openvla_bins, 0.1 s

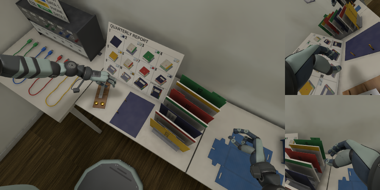R 334 146 578, -54 -34 77, 71 -68 20, 18, tips 13 24 105, 20 55 105, 5 55 105, -9 34 56. L -169 -50 820, 33 40 86, -94 16 29, 30, tips 12 -18 104, 20 -61 105, 5 -61 105, -9 -34 55. Base. Camera 841, -2 -42 -91

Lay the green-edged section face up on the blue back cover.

126 127 130 128 128 128 56 128 128 128 128 128 128 128 128 128 128 128 128 128 128 130 128 128 128 97 128 128 128 128 128 128 128 128 128 128 128 128 128 128 128
